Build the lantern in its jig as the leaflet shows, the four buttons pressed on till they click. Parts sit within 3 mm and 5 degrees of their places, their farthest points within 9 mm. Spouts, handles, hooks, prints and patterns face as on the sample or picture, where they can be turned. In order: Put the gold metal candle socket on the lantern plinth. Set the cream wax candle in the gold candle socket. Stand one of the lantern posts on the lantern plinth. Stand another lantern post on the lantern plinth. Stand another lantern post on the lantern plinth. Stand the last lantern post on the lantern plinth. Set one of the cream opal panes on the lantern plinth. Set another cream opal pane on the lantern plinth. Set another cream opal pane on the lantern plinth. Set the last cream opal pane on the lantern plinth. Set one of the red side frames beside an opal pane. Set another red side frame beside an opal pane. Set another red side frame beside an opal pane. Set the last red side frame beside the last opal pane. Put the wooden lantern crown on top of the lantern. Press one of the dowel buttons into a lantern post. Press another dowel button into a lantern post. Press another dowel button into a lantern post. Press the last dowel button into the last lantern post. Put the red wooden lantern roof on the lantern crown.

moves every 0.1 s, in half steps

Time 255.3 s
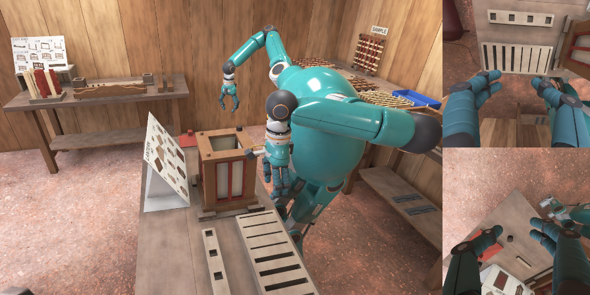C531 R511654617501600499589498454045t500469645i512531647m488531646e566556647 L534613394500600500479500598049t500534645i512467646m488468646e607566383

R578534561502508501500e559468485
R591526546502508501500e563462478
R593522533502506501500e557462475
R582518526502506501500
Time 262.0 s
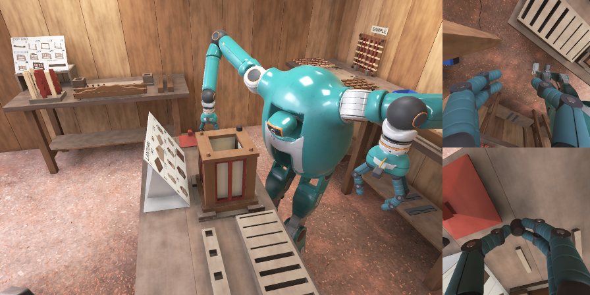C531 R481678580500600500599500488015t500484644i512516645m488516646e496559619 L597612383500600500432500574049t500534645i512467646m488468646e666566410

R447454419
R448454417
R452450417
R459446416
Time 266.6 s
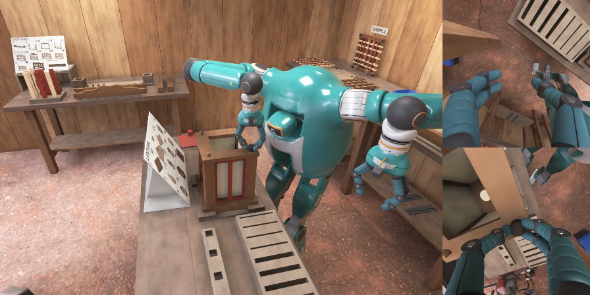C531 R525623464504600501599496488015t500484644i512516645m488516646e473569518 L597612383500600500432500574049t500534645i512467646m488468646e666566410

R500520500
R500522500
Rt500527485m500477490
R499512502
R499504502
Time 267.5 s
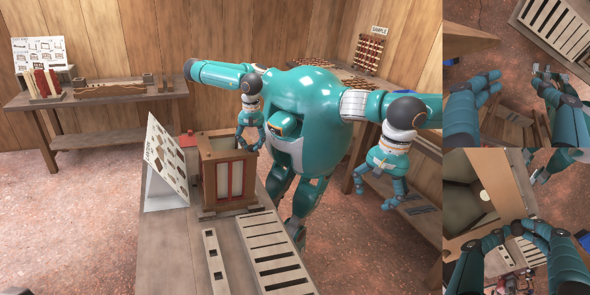C531 R525624464505600501599496488015t500484644i512516645m488516645e473569518 L597612383500600500432500574049t500534645i512467646m488468646e666566410

R500502500t500521490i500483493m500482493
R500498500t500508497i500494498m500494498
R500486500t500499500i500501500m500501500
R498470504t500498500i500502500m500502500
R486456516500502500500t500497500i500503500m500503500
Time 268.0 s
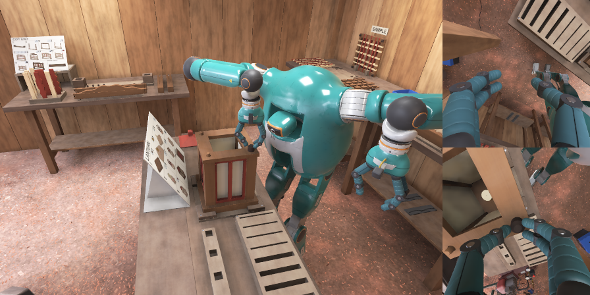C531 R525619465504600501599496488018t500482644i512518645m488518646e473568518 L597612383500600500432500574049t500534645i512467646m488468646e666566410

R471460535t500494500i500506500m500506500
R451476559500502500500t500488501i500512501m500512501e470486572
R437490577500504500500t500489501e462496595
R433498586e462504608
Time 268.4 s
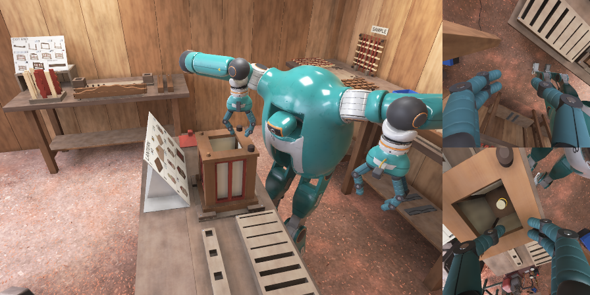C531 R514615478505600500599496485040t500471645i512528646m488528647e467565533 L597613383500600500432500574049t500534645i512467646m488468646e666566410

R433502586502504501500t500496501i500504500m500504500e470506609
R435508585502504501500e479508614
R437514586502504501500t500498500
R438518588499504502500t500499500
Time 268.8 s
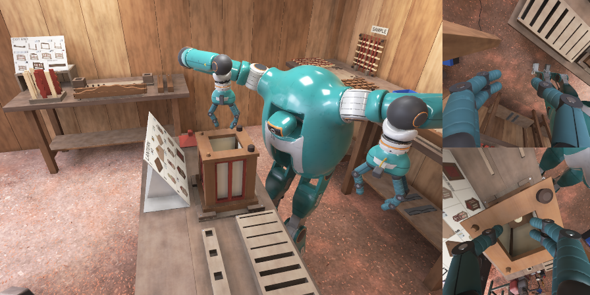C531 R502616494504600500598496483045t500469646i512530646m488531647e462567557 L597612383500600500432500574049t500534645i512467646m488468646e666566410

R440526589502504501500
R443526588502504501500
R443528586502506501500
R445532587
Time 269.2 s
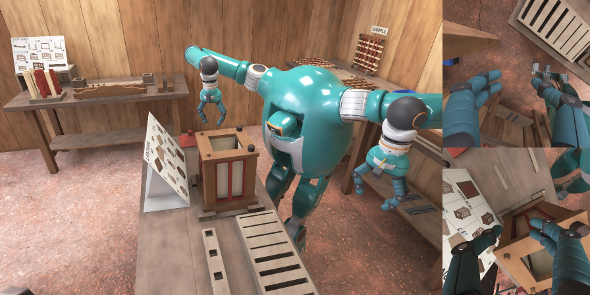C531 R488623516504600501598496479045t500468645i512531646m488531647e466569584 L597613383500600500432500574049t500534645i512467646m488468646e666566410

R445534587499504502500
R445534587499506502500
R445534587
R443536586502504501500
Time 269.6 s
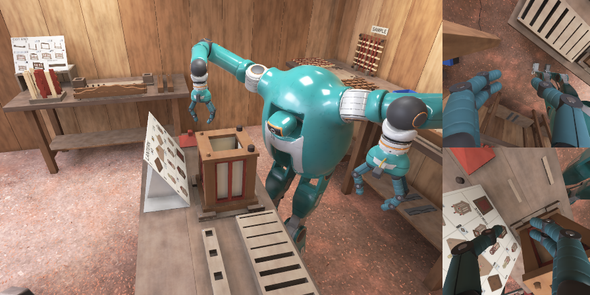C531 R476630535503600500597497476045t500468645i512531646m488531647e478567606 L597612383500600500432500574049t500534645i512467646m488468646e666566410

R442536586501506503500
R441536583501506503500e557484548
R437534581e545490536
R434534578500504500500
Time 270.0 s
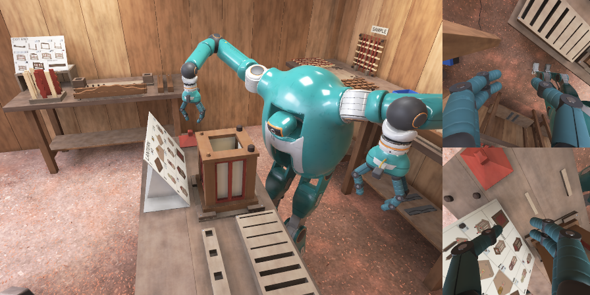C531 R464637550502600500596498472045t500468645i512531646m488531647e491563617 L597613383500600500432500574049t500534645i512467646m488468646e666566410

R429534575
R424536567501504503500
R418536560501504503500
R415540547501504503500
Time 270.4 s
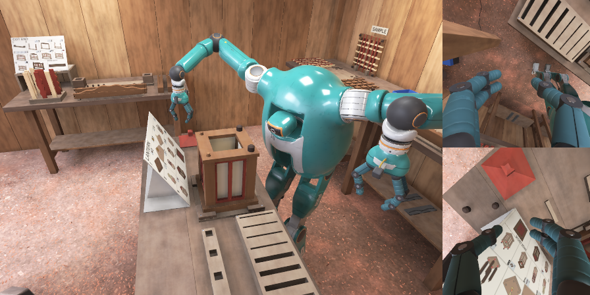C531 R446646566502600500595498469045t500468645i512531646m488531647e492563618 L597613383500600500432500574049t500534645i512467646m488468646e666566410

R415548538499504502500
R429566527500504500500
R445586519502506501500
R462600511501506503500
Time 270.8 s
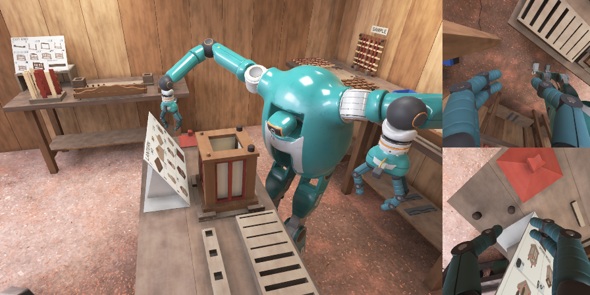C531 R432659572502600500594498466045t500468645i512531646m488531647e484568613 L597613383500600500432500574049t500534645i512467646m488468646e666566410

R474602508501504503500
R487596505501504503500
R495586502499504502500
R500564500
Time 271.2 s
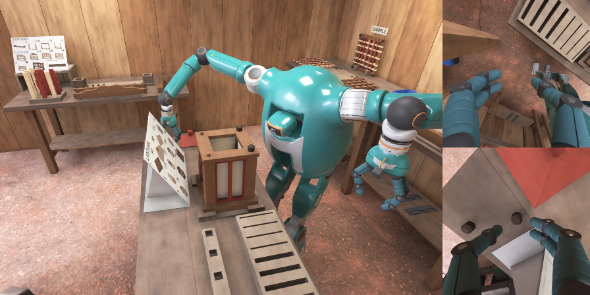C531 R428681573501600500593499463045t500468645i512531646m488531647e476577607 L597612383500600500432500574049t500534645i512467646m488468646e666566410

R501542498
R500520500
R500506500
hold
hold
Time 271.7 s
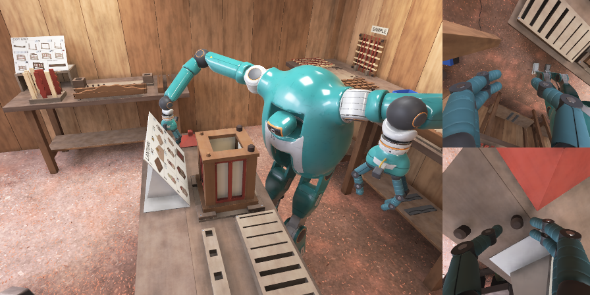C531 R428685573500600500593499463045t500468645i512531646m488531647e475579606 L597612383500600500432500574049t500534645i512467646m488468646e666566410

hold
R498512499t500508500i500492500m500492500
R498526499t500512500i500489500m500488500
R500530500t500512500i500488500m500488500
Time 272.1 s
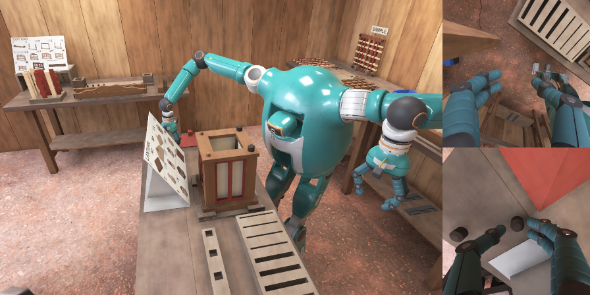C531 R428688573501600500593499463030t500476646i512523646m488523647e474581605 L597613383500600500432500574049t500534645i512467646m488468646e666566410

R500524500t500512500i500488500m500488500e490508489
R499514502t500503499i500498499m500497499
Rt500513495i500491497m500490497
Rt500523488i500483492m500482492
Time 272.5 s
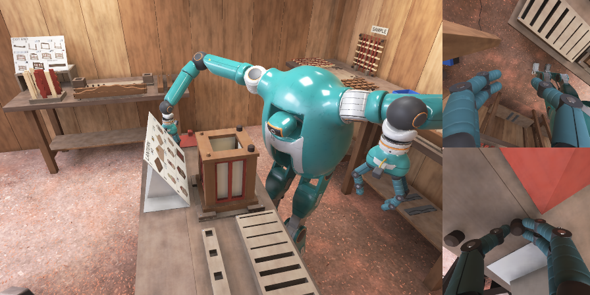C531 R428691573500600500593500463017t500483645i512518646m488517646e472582604 L597612383500600500432500574049t500534645i512467646m488468646e666566410

Rt500530483i500477490m500476489
Rt500528484
Rt500528485i500477490m500476489
R501500498
hold
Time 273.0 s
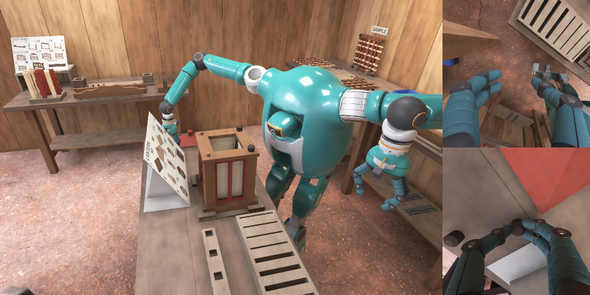C531 R428691573500600500593499463015t500485644i512517645m488517646e472582604 L597613383500600500432500574049t500534645i512467646m488468646e666566410

hold
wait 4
R499486502
R503468503
R514448513
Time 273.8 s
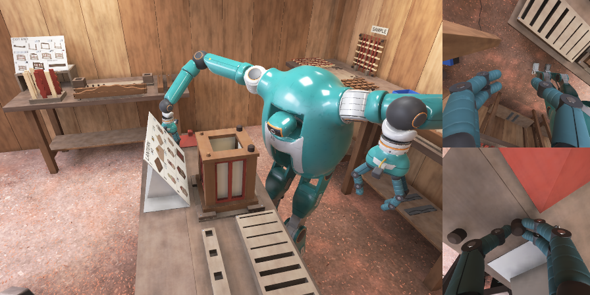C531 R428688573500600500593499463015t500485644i512517645m488517646e474580605 L597613383500600500432500574049t500534645i512467646m488468646e666566410

R526434520
R540424509
R547420488
R547420464
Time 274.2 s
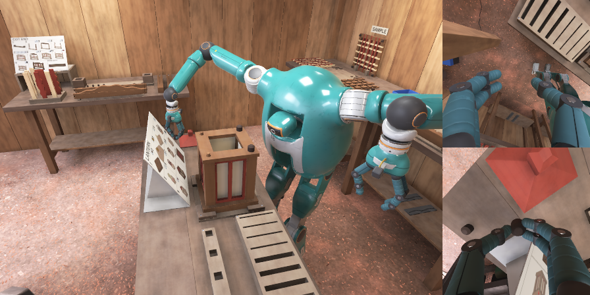C531 R436672574500600499593500463015t500485644i512517645m488517646e482570612 L597612383500600500432500574049t500534645i512467646m488468646e666566410

R545424448
R543428438
R542430436
R541432433
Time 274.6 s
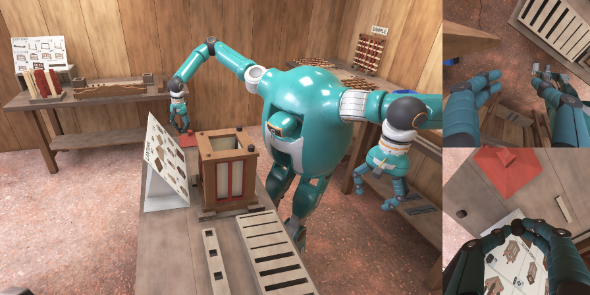C531 R445658564500600500593500463015t500485644i512517645m488517646e487566615 L597613383500600500432500574049t500534645i512467646m488468646e666566410

R540432430t500526486m500475489
R538434430
R538434430
R539434428
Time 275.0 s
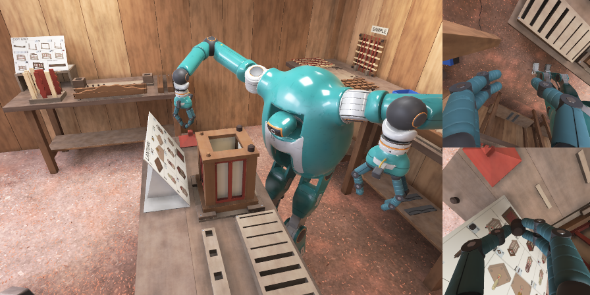C531 R453643549500600500593500463015t500485644i512517645m488516646e484566612 L597613383500600500432500574049t500534645i512467646m488468646e666566410

R539434428
R538436425
R538438425
R539440423e456502441
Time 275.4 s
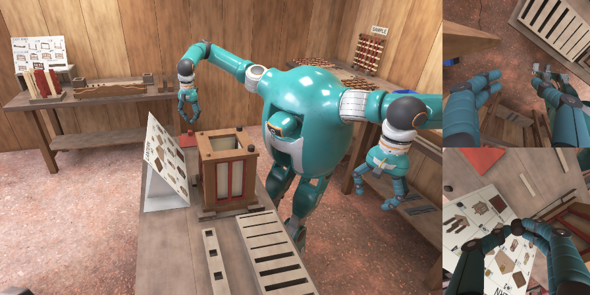C531 R463628531501600500593499463015t500485644i512517645m488516646e476568604 L597613383500600500432500574049t500534645i512467646m488468646e666566410

R537442422e458496433
R536444420
R538452416
R536460411
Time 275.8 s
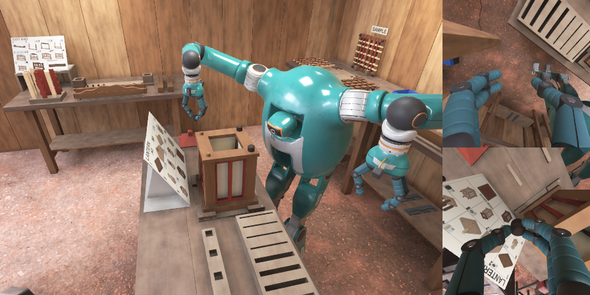C531 R471616514501600500593499463015t500485644i512517645m488516646e467568587 L597613383500600500432500574049t500534645i512467646m488468646e666566410

R534474410
R528490418
R521506435
R512520464
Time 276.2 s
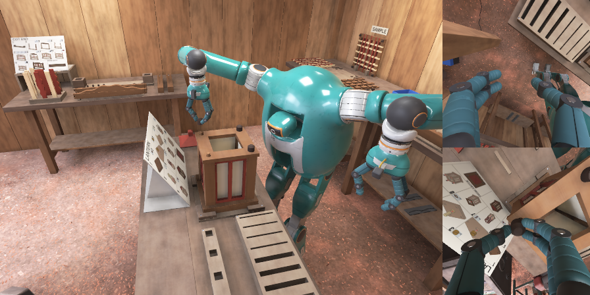C531 R477613498501600500593499463015t500485644i512517645m488516646e462568568 L597613383500600500432500574049t500534645i512467646m488468646e666566410

R503526488
R499518502
R499508502
hold
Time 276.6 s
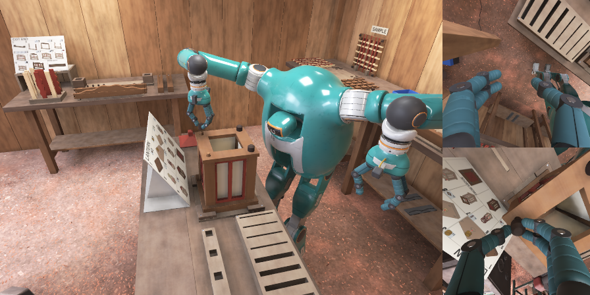C531 R478617495501600500593499463015t500485644i512517645m488516646e462570567 L597612383500600500432500574049t500534645i512467646m488468646e666566410

hold
hold
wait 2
R498512499498500499500
R498524499497500497500
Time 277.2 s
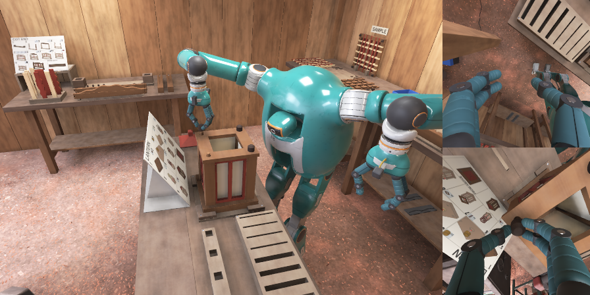C531 R478618495502600499593498463015t500485644i512517645m488516646e461570567 L597613383500600500432500574049t500534645i512467646m488468646e666566410

R499524502497500497500
R500516500
R500514500
R500516500e501498503
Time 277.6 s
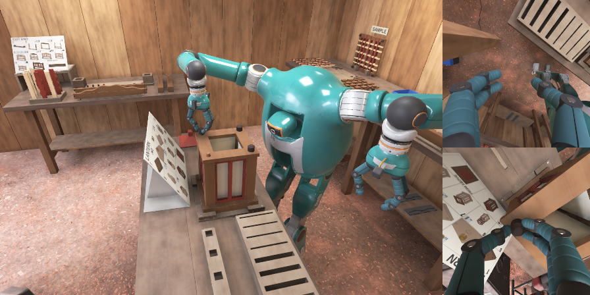C531 R478622495503600498593497463015t500485644i512517645m488516646e461572568 L597612383500600500432500574049t500534645i512467646m488468646e666566410

R500516500
R500514500
R500516500
R500520500t500526487m500475488
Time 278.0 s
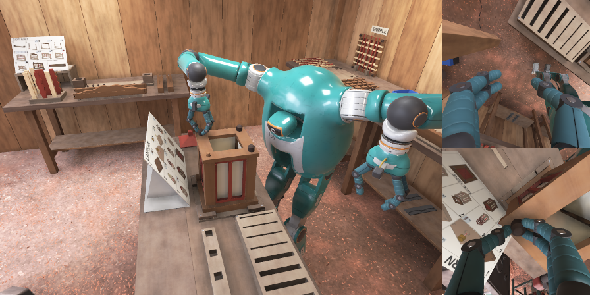C531 R478624495502600497593497463015t500485644i512517645m488516646e461572569 L597613383500600500432500574049t500534645i512467646m488468646e666566410

R500522500
Rt500528485i500478491m500477490
R499512502
R499504502
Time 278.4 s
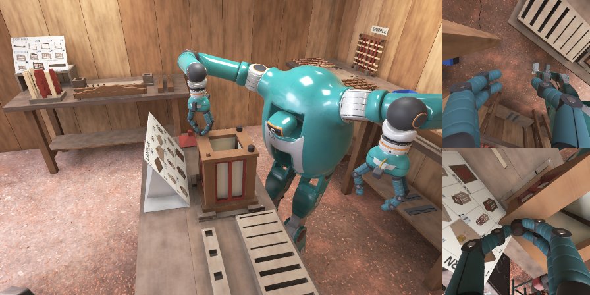C531 R478624495503600497593497463015t500485644i512517645m488516646e461572569 L597613383500600500432500574049t500534645i512467646m488468646e666566410

R500504500
R500504500
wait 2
Rt500521490i500483494m500482493
R500500500t500508497i500494498m500494498
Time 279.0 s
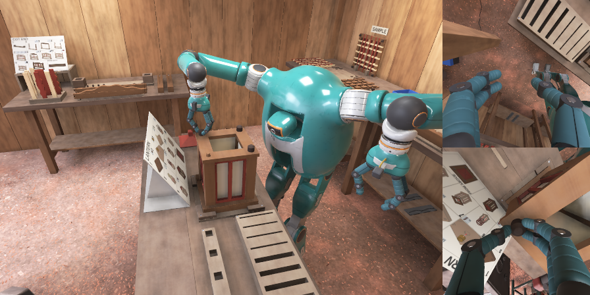C531 R478624495503600498593497463015t500485644i512517645m488517646e461572568 L597612383500600500432500574049t500534645i512467646m488468646e666566410

R500486500t500499500i500501500m500501500
R498470504t500498500i500502500m500502500
R491458520499502502500t500497500i500503500m500503500
R483460543t500493500i500506500m500506500
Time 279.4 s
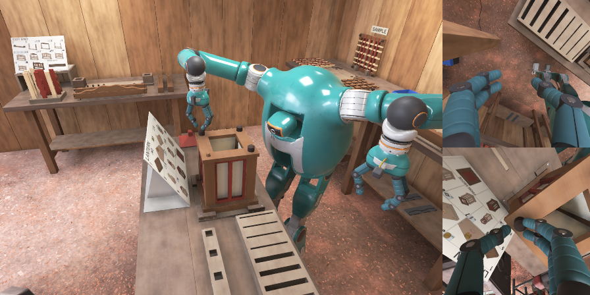C531 R476617498502600498593497462021t500482644i512519646m488519646e462570570 L597612383500600500432500574049t500534645i512467646m488468646e666566410

R472476571500504500500t500487501i500511500m500512500
R462494593501506498500t500488501i500510501
R458510602502506501500
R457518599502504501500
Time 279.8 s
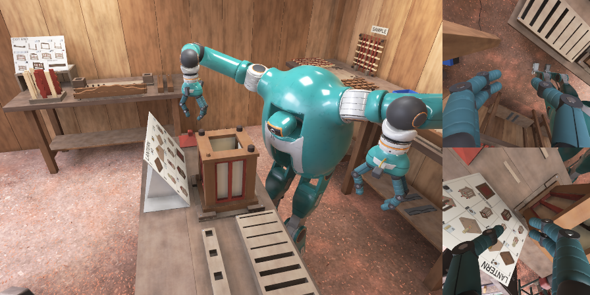C531 R468617517502600498591498459043t500470645i512530647m488530646e468568589 L597612383500600500432500574049t500534645i512467646m488468646e666566410

R456528597502504501500i500502500
R457534595502506501500t500499500
R458540593502506501500
R456544592500506500500
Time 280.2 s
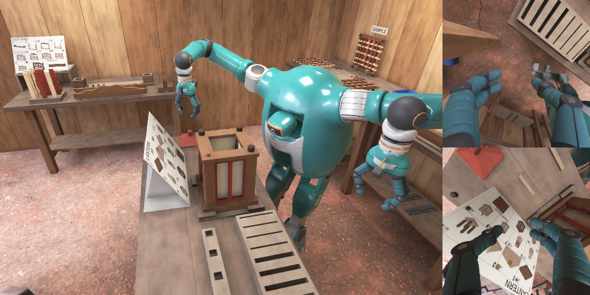C531 R460623535502600498590498456045t500469645i512531647m488531646e480566607 L597612383500600500432500574049t500534645i512467646m488468646e666566410

R455546589500506500500
R452548586502506501500
R449552580502506501500
R444556576502506501500e517502516
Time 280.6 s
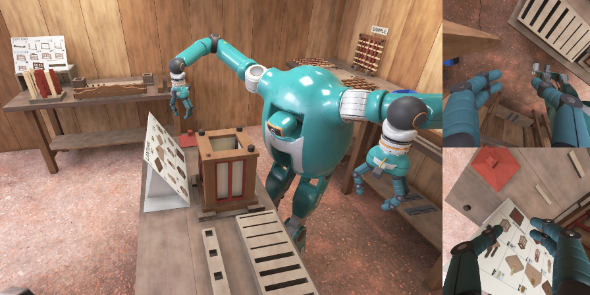C531 R450633554502600498588498452045t500468645i512531646m488531646e489563616 L597612383500600500432500574049t500534645i512467646m488468646e666566410

R438560569502506501500
R435562561499506502500
R431564555501506503500
R427564546502506501500
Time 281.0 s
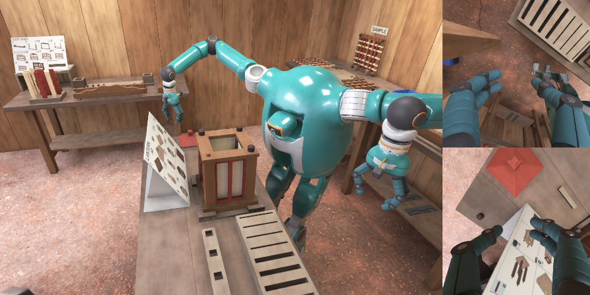C531 R436647568501600498585498448045t500468645i512531646m488531646e488565615 L597612383500600500432500574049t500534645i512467646m488468646e666566410

R422566537502506501500
R420568532501506503500
R420570527501506503500
R419568523500506500500
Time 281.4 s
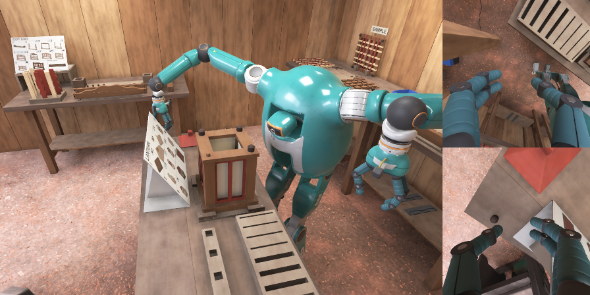C531 R416663576501600499583499444045t500468645i512531646m488531646e478573608 L597612383500600500432500574049t500534645i512467646m488468646e666566410

R418568522500506500500
R420568521501506503500
R433570516501506503500
R451568511
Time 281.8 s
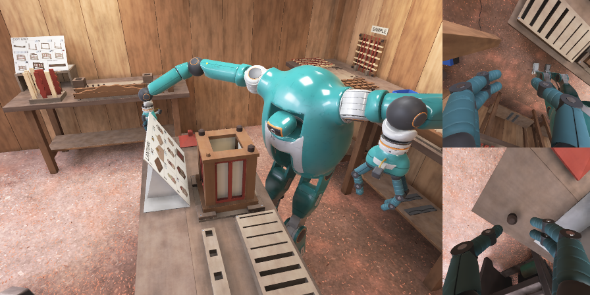C531 R402676580501600499580499441045t500468645i512531646m488531646e467587596 L597612383500600500432500574049t500534645i512467646m488468646e666566410

R473556506e481546460
R490538502501502503500
R498518499
hold
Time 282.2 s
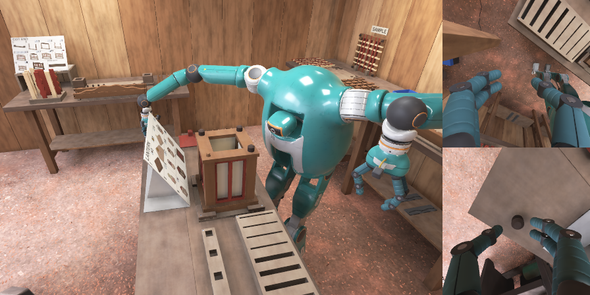C531 R398685580500600500580500440045t500468645i512531646m488531646e465594590 L597613383500600500432500574049t500534645i512467646m488468646e666566410

R500500500500500500500
hold
hold
R499514497t500503500i500496500m500496500
R497526497t500511500i500488500m500489500
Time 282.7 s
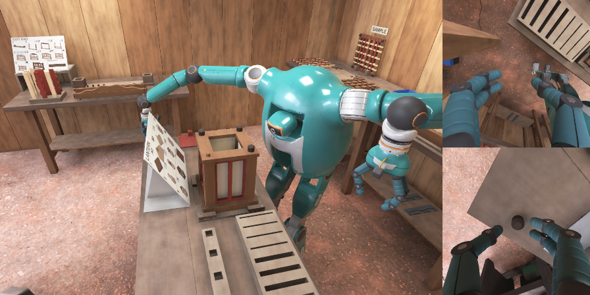C531 R398687580500600500580500440042t500470645i512529647m488529646e465595590 L597612383500600500432500574049t500534645i512467646m488468646e666566410

R499532497m500489500
R500526500t500511500i500488500m500489500
R501514498t500508500m500492500
R500504500t500507498i500494498m500494499
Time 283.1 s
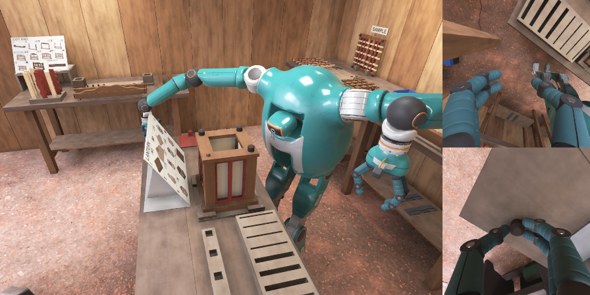C531 R398691580500600500580500440020t500481645i512518647m488518646e464599588 L597613383500600500432500574049t500534645i512467646m488468646e666566410

Rt500517493i500486495m500487495
Rt500527485i500478490m500479490
Rt500529484i500477489m500477489
Rt500529484i500476489m500477489
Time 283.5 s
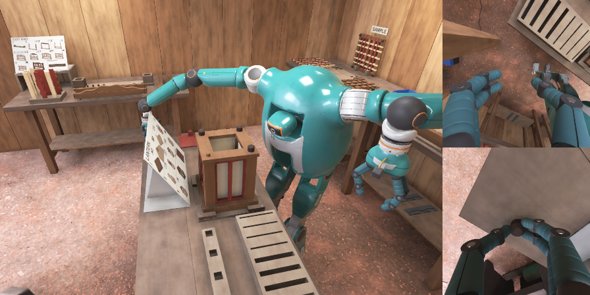C531 R398691580500600500580500440015t500484644i512516646m488516646e464599588 L597613383500600500432500574049t500534645i512467646m488468646e666566410

Rt500528485m500477490
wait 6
R500484500
R501464498
R507438499
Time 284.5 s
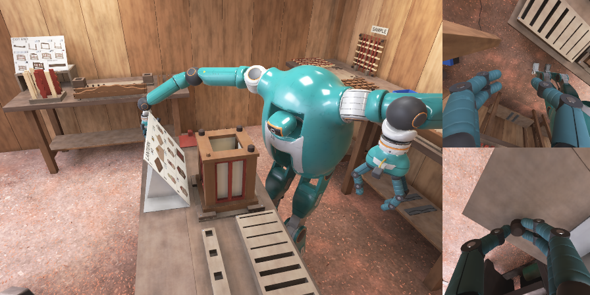C531 R398689580500600500580500440015t500484644i512516646m488516646e464596589 L597613383500600500432500574049t500534645i512467646m488468646e666566410

R517420497
R533410491
R550410485
R566420479
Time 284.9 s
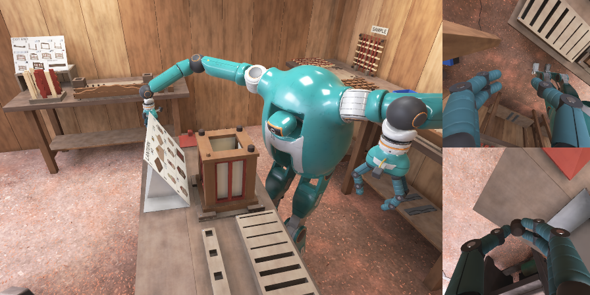C531 R405669578499600500580500440015t500484644i512516646m488516646e470582600 L597613383500600500432500574049t500534645i512467646m488468646e666566410

R579430476
R587440473
R589444472
R589446468
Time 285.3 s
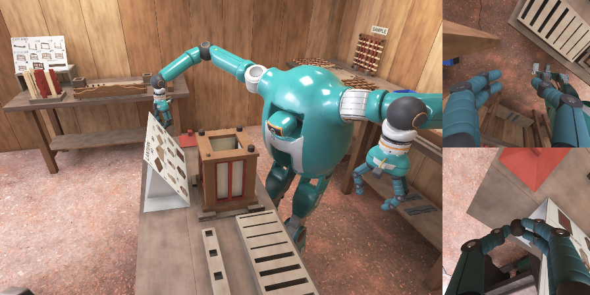C531 R423655573499600500580501439015t500484644i512516646m488516646e481570611 L597613383500600500432500574049t500534645i512467646m488468646e666566410

R587444463
R582444454
R577446447e525490518
R572448438
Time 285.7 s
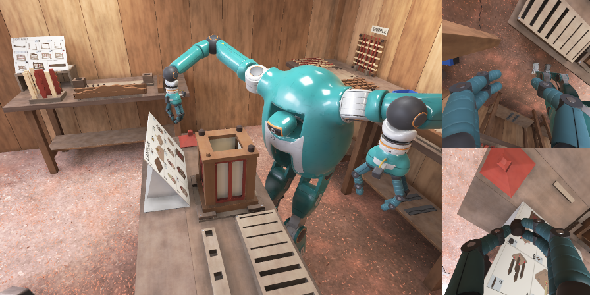C531 R441643563499600500580500439015t500484644i512516646m488516646e489565616 L597613383500600500432500574049t500534645i512467646m488468646e666566410

R566448431
R562448427
R556450420
R551452416
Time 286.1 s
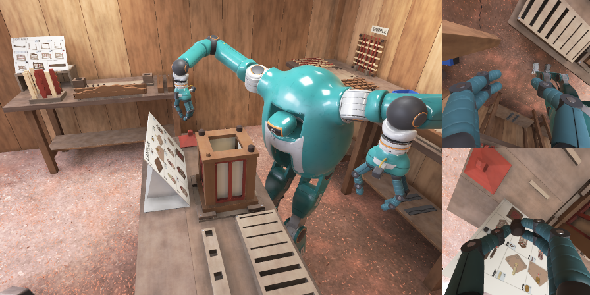C531 R455632548500600500580500440015t500484644i512516646m488516646e486565614 L597612383500600500432500574049t500534645i512467646m488468646e666566410

R546452413
R540454411
R538456407
R537458405
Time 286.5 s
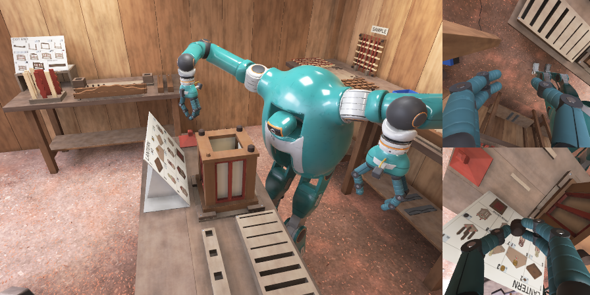C531 R464622528500600500580500440015t500484644i512516646m488516646e475567601 L597612383500600500432500574049t500534645i512467646m488468646e666566410

R535460404e450502407
R535460404e456494403
R533462403
R533466403
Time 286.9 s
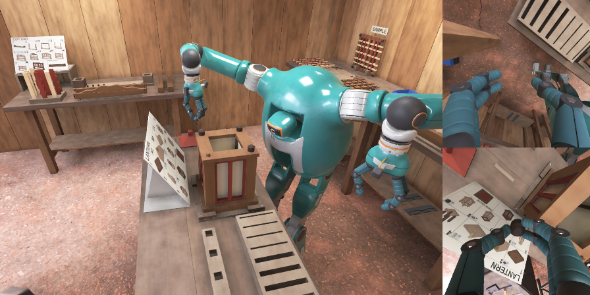C531 R472614508501600500580500440015t500484644i512516646m488516646e465567580 L597613383500600500432500574049t500534645i512467646m488468646e666566410

R534468401
R534472401
R533476398
R529484397e507488391
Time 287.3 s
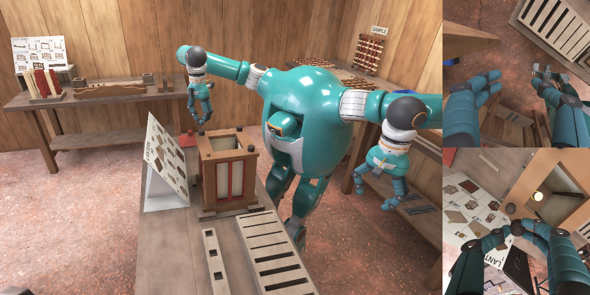C531 R478608489501600500580499440015t500484644i512516646m488516646e462566556 L597612383500600500432500574049t500534645i512467646m488468646e666566410

R527492396e515490395
R527500396e520496397
R526512398e525502401
R520526417
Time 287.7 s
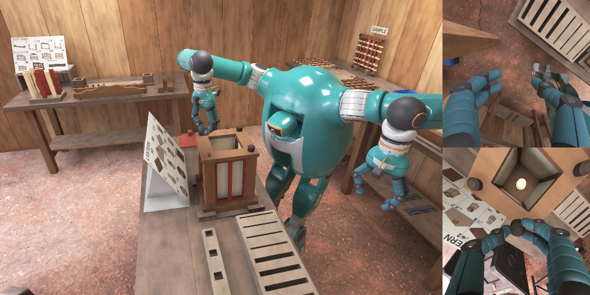C531 R484607464501600501580499440015t500484644i512516646m488516646e467565533 L597613383500600500432500574049t500534645i512467646m488468646e666566410

R513542442
R506546472t500527486m500476489
R501538492
R499520502
